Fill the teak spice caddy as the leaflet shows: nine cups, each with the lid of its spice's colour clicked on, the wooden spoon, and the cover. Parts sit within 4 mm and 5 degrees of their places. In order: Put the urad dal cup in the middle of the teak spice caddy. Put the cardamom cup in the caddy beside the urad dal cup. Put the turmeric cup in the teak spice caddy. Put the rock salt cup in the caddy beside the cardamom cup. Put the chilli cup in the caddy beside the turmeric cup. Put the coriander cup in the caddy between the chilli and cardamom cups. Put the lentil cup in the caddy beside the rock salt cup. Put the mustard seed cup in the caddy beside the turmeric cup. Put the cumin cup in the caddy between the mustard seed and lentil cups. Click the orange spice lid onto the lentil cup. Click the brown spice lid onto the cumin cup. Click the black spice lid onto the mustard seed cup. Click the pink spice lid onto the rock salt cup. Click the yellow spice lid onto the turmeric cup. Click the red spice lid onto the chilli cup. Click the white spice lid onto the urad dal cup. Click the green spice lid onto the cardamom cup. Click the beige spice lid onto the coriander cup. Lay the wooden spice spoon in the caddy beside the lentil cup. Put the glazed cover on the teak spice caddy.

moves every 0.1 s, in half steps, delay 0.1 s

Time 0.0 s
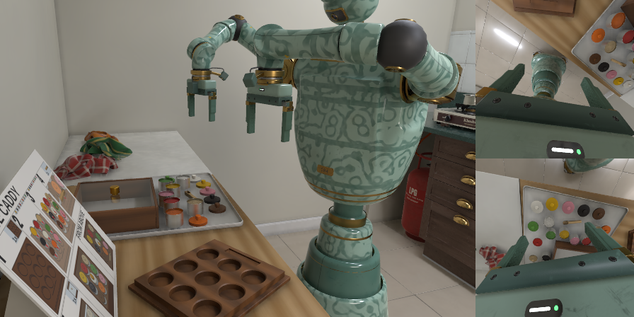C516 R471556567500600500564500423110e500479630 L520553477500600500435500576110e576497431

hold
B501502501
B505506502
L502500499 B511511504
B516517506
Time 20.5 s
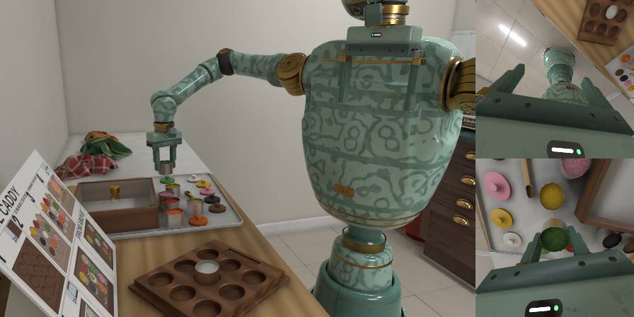C516 R442594551499600500426499432049e492510593 L561524413500600500430500571110e623483379

R528484395499484498500
R529496389500484500500
R529498389500486500500
R531498388498486501500
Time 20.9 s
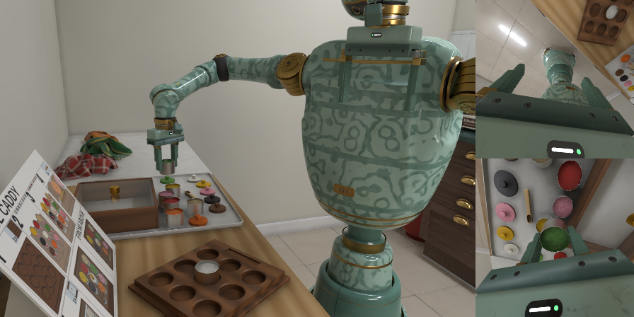C516 R447591529500600500435500424049e485520586 L561524413500600500430500571110e623483379

R529498389498484501500e461556439
R529500389500484500500e461552430
R529498389500484500500
R532498390498484501500
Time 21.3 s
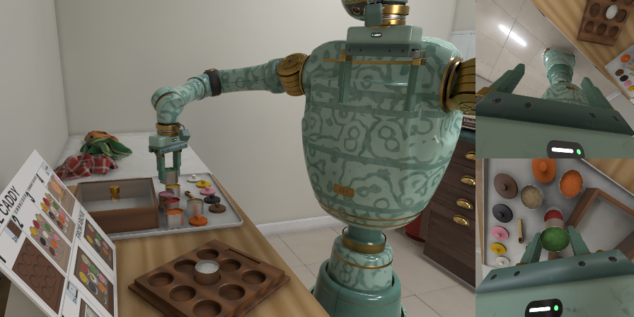C516 R453591509500600500442500419049e479528576 L561524413500600500430500571110e623483379

R530498391498484501500
R530498391498486501500
R530500391500486500500
R529498389500484500500
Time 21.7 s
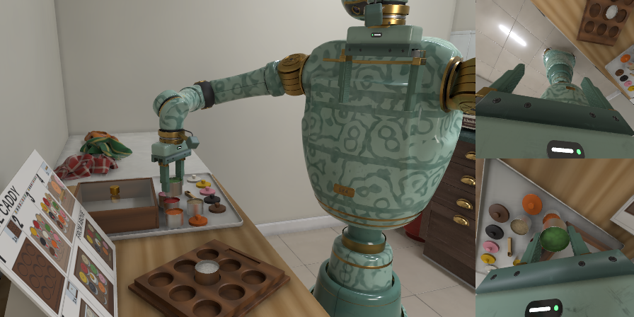C516 R459591487500600500451500413049e473536557 L561524413500600500430500571110e623483379

R530498391498484501500
R530498391498484501500
R531500393498484501500
R530500391498484501500
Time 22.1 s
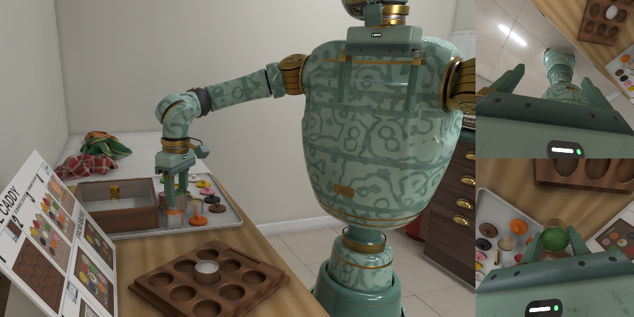C516 R465592464500600500462500408049e471539535 L561524413500600500430500571110e623483379

R529508394498484501500
R529522396498484501500e524498396
R525540414498486501500e526500413
R517554439498488501500e526510438
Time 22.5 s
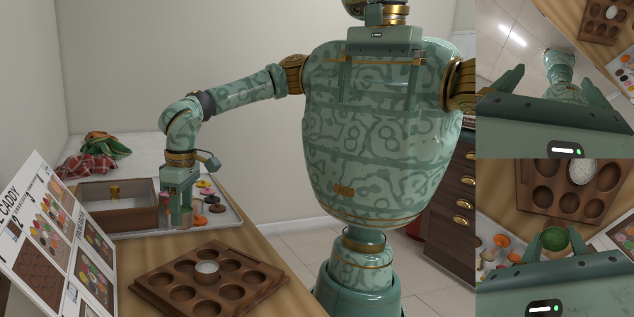C516 R472595439500600500474500404049e476539509 L561524413500600500430500571110e623483379

R510556463497490499500
R506548481
R502532492
R502514499500498500500
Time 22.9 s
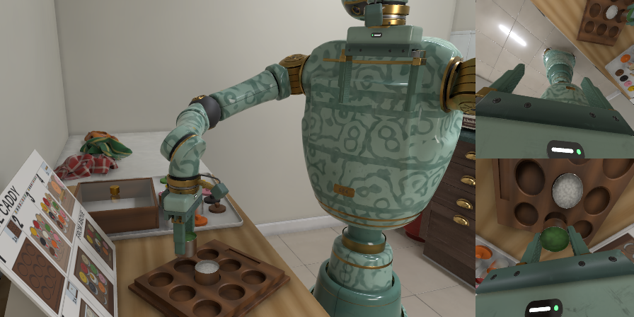C516 R474604431500600500479500402049e479542503 L561524413500600500430500571110e623483379

hold
R501500502500500500500
hold
hold
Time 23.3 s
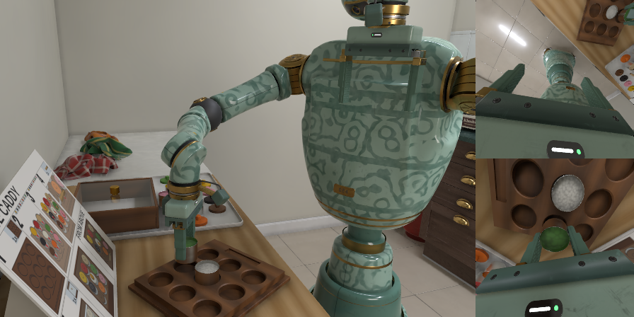C516 R474607431500600500480500402049e480543503 L561524413500600500430500571110e623483379

R498510501
R498520501
R499524503
R501522502
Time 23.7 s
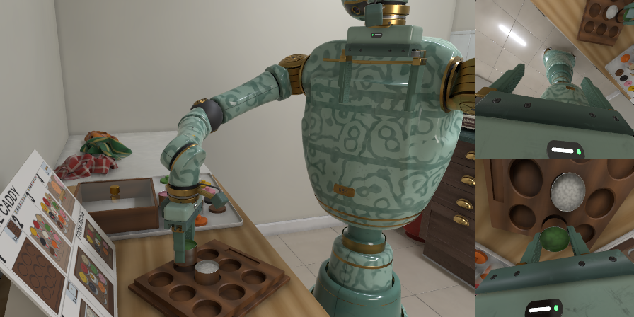C516 R474609431500600500479500402049e481545502 L561524413500600500430500571110e623483379

R500520500
R500516500
R500512500
R501508502
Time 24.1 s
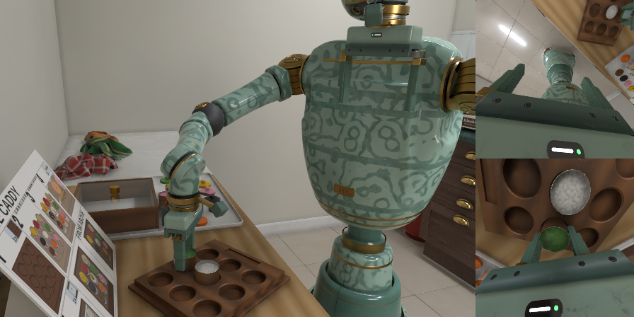C516 R473614431500600500480500402049e482546502 L561524413500600500430500571110e623483379

hold
hold
hold
R501500502500500500510
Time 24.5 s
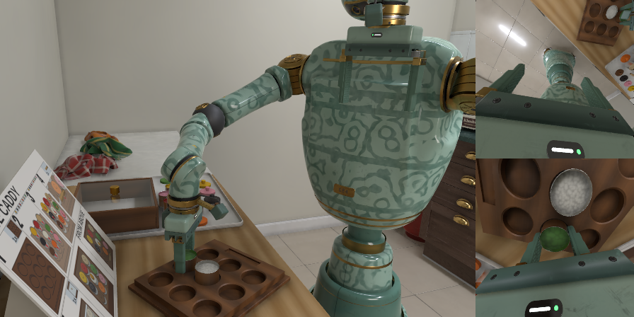C516 R473614431500600500480500402049e482547502 L561524413500600500430500571110e623483379

R501500502500500500509
R500496500
R500480500
R501458502
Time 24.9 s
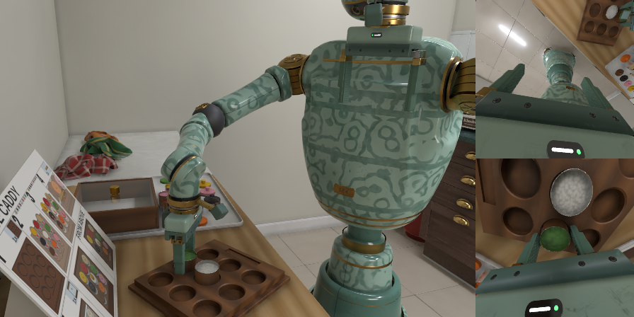C516 R473614431500600500480500402058e482547502 L561524413500600500430500571110e623483379

R498436510499506498500
R496426522499512494500
R490436553498516492500e469480560
R483458584497520490507e467494590
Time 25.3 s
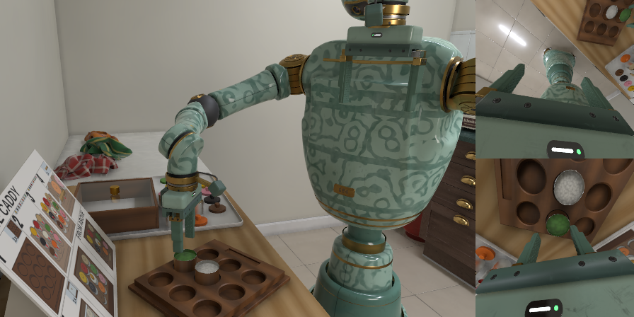C516 R473601434502600499474499403058e478541506 L561524413500600500430500571110e623483379

R479480604498524488500e471504611
R478492612497524486500
R478498612495522487500
R477500610496522488500 L502498499
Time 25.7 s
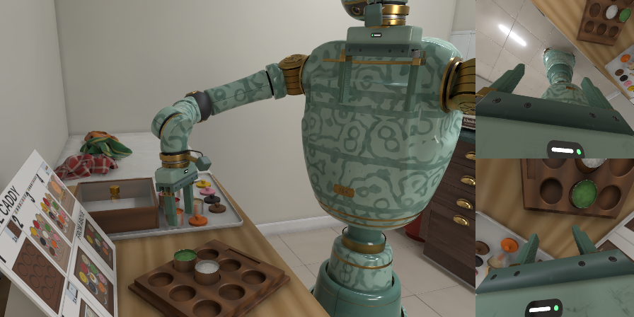C516 R469597455510599495459499409065e472541527 L561524413500600500430500571110e623483379

R477500610496524488500
R477500610496524488500
R477500610494524489500
R479500609494522489500
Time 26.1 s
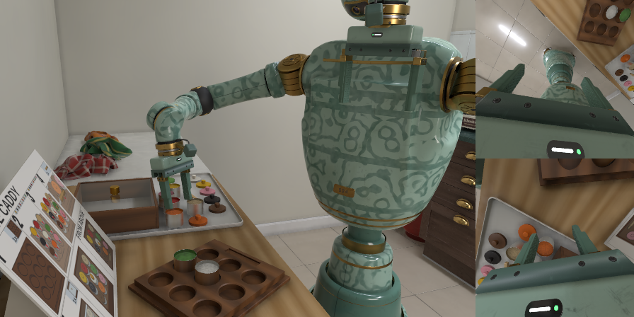C516 R464597478516598489445500417065e472540551 L561524413500600500430500571110e624483379

R479500609493522488500
R476500608492524489500
R476500608493524490500
R477500610494522492500
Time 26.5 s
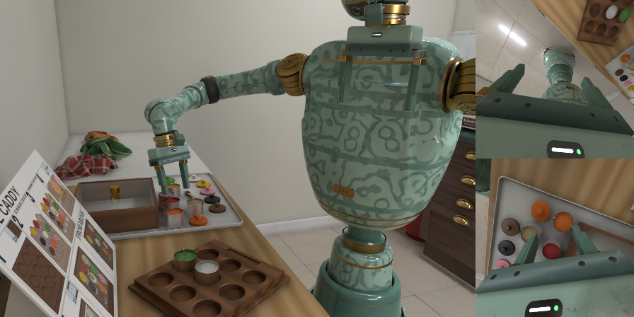C516 R459597500520596480431500427065e478533572 L561524413500600500430500571110e624483379

R479498609493522490500
R478500607491522491500
R475504606491524491500
R476512604492522493500
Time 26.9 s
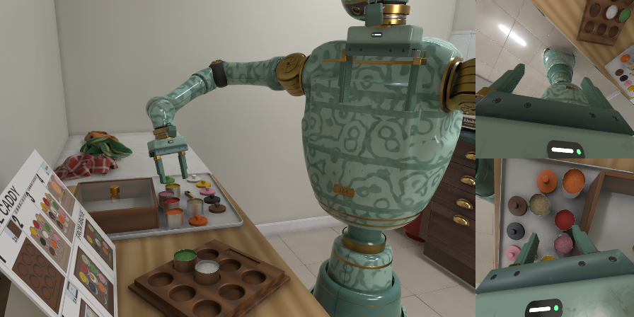C516 R454597523522593471420500439065e486520586 L561524413500600500430500571110e624483379

R480520590493520495500
R486526571493516495500
R490526549495512496500
R494524531
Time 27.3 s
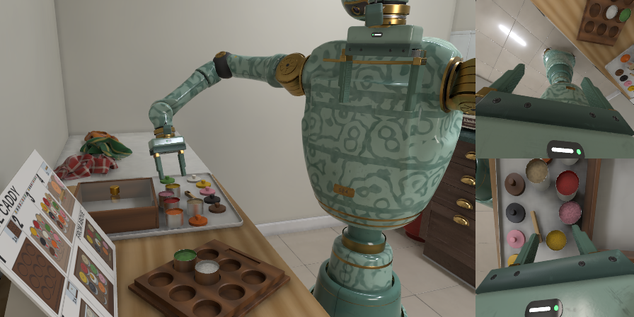C516 R449602541521590462413500452065e490513591 L561524413500600500430500571110e624483379

R497516515500504500500
R499506507500502500500
hold
R502498499
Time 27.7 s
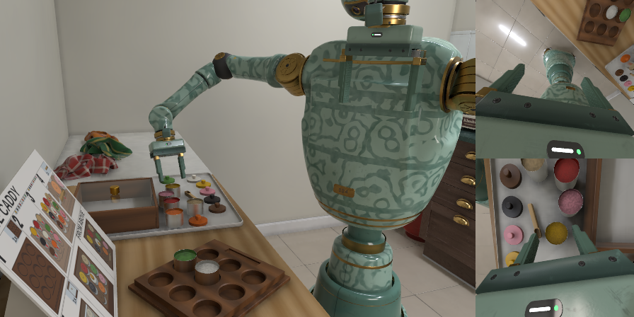C516 R448604543521590462412500453065e490513591 L561524413500600500430500571110e624483379

R501500497
R501512497
R501526497
R502536499
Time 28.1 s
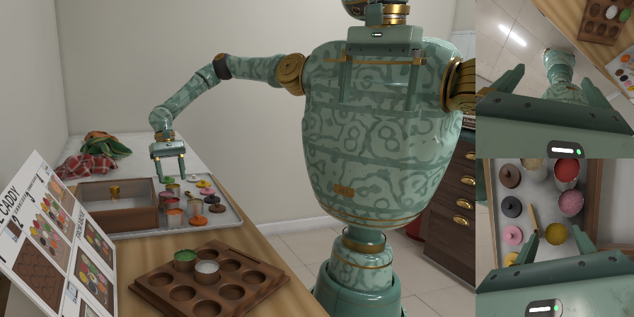C516 R449606542521590462412500453065e489515590 L561524413500600500430500571110e624483379

R502536499
R502532499
R502524499
R500514500
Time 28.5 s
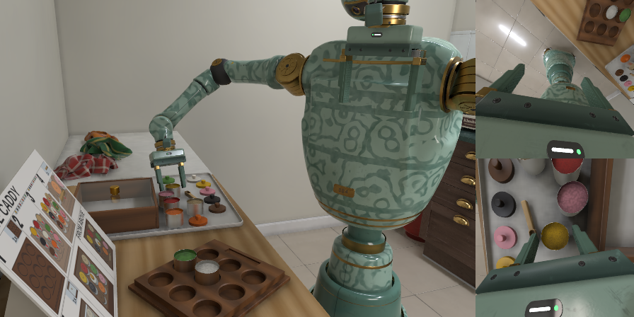C516 R449613542521590462412500453065e488518589 L561524413500600500430500571110e624483379

R500508500498500501500
hold
hold
hold
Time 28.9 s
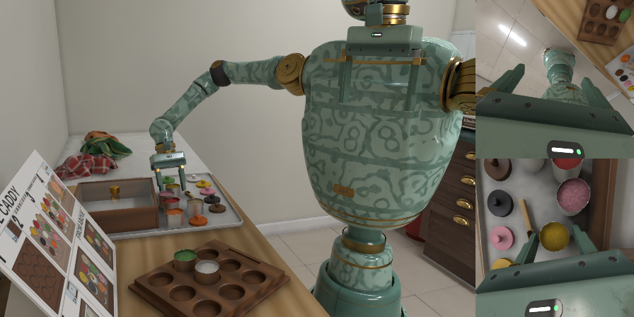C516 R449614542520590461412500453065e488520588 L561524413500600500430500571110e624483379

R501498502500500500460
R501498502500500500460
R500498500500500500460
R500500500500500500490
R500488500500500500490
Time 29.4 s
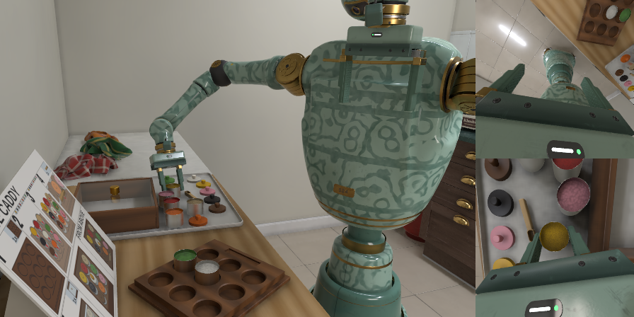C516 R449614542520590461412500453049e488520589 L561524413500600500430500571110e624483379

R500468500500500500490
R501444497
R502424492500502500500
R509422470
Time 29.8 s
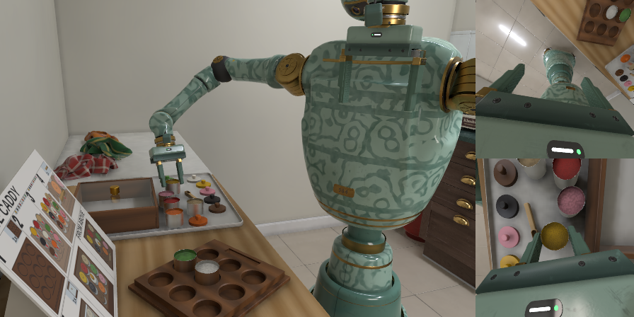C516 R449606542520590461412500453051e489516590 L561524413500600500430500571110e624483379

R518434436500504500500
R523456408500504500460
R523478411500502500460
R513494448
